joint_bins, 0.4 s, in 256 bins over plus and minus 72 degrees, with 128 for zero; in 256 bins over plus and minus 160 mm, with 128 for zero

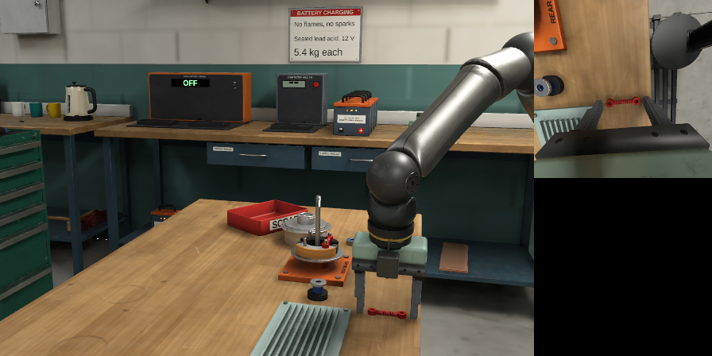R joints -2 28 41 103 -27 63 -35, 454 243 17, 0 -14 -99, -100 0 0, 74. Torso joints 394. Camera 418 1104 406, 26 -94 -21, -96 -27 0

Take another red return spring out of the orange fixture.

140 123 134 124 129 134 96 171 128
